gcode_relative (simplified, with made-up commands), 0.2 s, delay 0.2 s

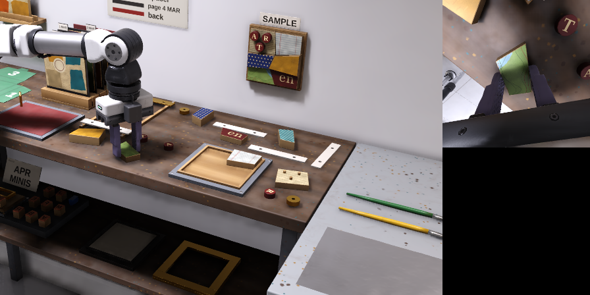R 610 -111 20, 0 -1 -100, 94 -33 1, 36. Camera -239 -882 592, 76 48 -44, 55 -83 5

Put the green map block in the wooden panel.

G91 G1 X-0.1 Y-1.1 Z15.9 A0.0 B0.1 C-1.2 S25.9
